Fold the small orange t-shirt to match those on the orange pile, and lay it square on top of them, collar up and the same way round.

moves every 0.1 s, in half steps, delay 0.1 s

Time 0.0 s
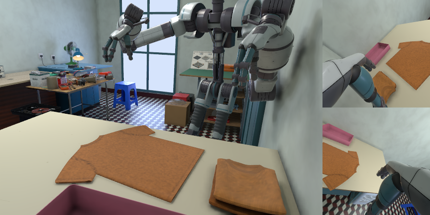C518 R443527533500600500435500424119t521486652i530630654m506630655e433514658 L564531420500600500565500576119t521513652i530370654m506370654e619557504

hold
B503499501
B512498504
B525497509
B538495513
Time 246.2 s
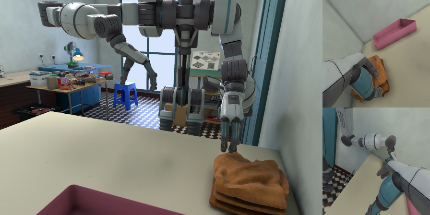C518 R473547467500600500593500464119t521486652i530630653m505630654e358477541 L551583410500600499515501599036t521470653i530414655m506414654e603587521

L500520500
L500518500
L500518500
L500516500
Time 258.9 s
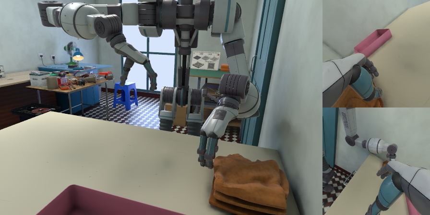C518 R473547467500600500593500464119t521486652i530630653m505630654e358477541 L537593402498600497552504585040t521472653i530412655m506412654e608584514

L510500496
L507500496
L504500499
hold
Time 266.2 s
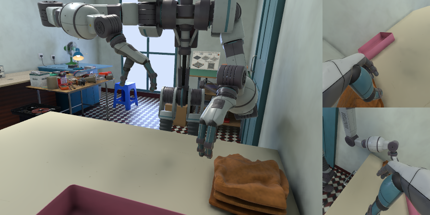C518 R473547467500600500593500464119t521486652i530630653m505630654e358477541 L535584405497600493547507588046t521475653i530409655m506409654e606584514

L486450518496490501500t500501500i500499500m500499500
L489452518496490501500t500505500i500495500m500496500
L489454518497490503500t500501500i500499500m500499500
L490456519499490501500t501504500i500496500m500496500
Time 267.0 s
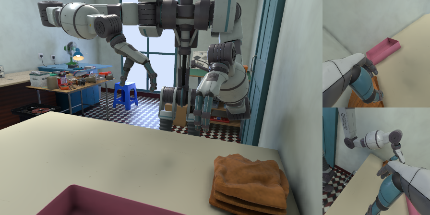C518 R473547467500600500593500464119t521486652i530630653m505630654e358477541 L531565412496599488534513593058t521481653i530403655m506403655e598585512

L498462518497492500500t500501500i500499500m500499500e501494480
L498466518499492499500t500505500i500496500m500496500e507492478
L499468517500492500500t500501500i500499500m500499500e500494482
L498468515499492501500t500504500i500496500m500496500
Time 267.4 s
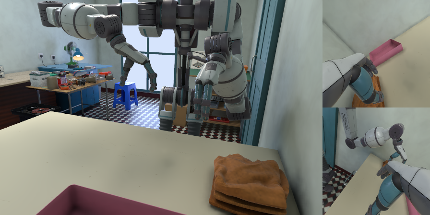C518 R473547467500600500593500464119t521486652i530630653m505630654e358477541 L531557416496599486529514595064t521484653i530400655m506400655e597585509

L498472515499494501500t500501500i500499500m500499500
L499476514500494500500t500504500i500496500m500496500
L499480511500496500500t500507500i500494500m500494500
Lt500510500i500490500m500490500
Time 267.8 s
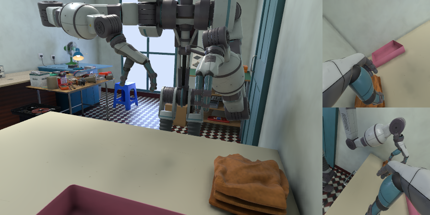C518 R473547467500600500593500464119t521486652i530630653m505630654e358477541 L530552419496599485524515596070t521487653i530397655m506397655e594584507

L500498503t500511500i500489500m500489500
L500500500t500511500i499489500m500489500
Lt500512500i499489500m500489500
Lt501512500i500490500m500489500
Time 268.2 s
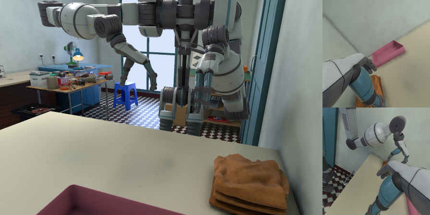C518 R473547467500600500593500464119t521486652i530630653m505630654e358477541 L530551420496599485524515596097t521501653i530383655m506383655e593584507

Lt501511499i500493500m500489500
Li500493499m500492500
hold
hold
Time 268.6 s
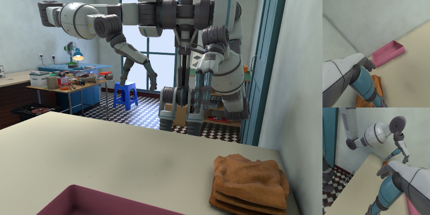C518 R473547467500600500593500464119t521486652i530630653m505630654e358477541 L530551420496599485524515596119t522513652i530372654m505371655e593584507

hold
hold
hold
hold
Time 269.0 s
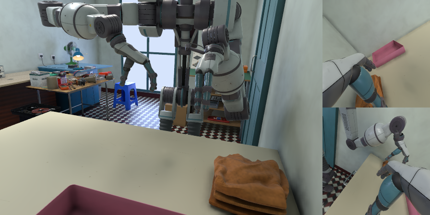C518 R473547467500600500593500464119t521486652i530630653m505630654e358477541 L530551420496599485524515596119t522513652i530372654m505370655e593584507

hold
hold
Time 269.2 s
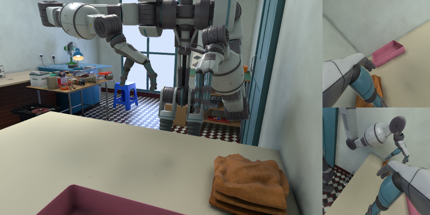C518 R473547467500600500593500464119t521486652i530630653m505630654e358477541 L530551420496599485524515596119t522513652i530372654m505370655e593584507

hold
hold
hold
hold
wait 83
done
